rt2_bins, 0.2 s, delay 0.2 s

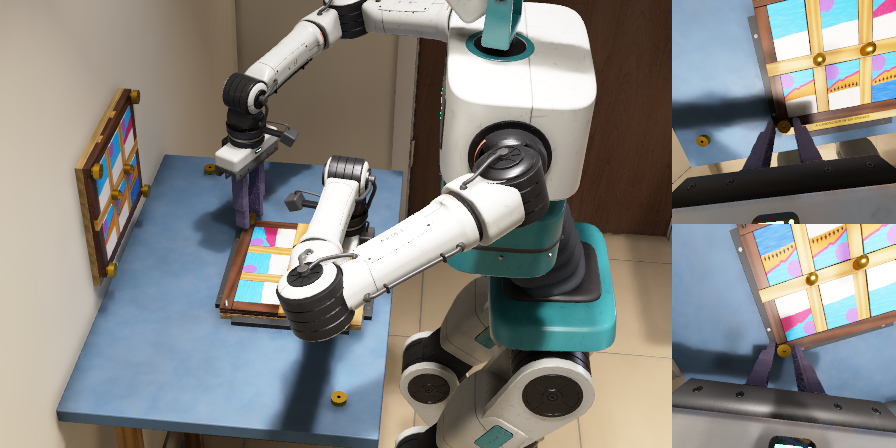R 481 -112 42, 0 0 -100, 43 90 0, 33. L 283 118 44, 0 0 -100, -5 -100 0, 33. Base. Camera 174 1424 1207, 8 -79 -60, -99 -11 1

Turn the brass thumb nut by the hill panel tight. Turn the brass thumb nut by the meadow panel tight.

0 128 128 128 128 128 204 235 128 128 128 128 128 204 235 128 128 128
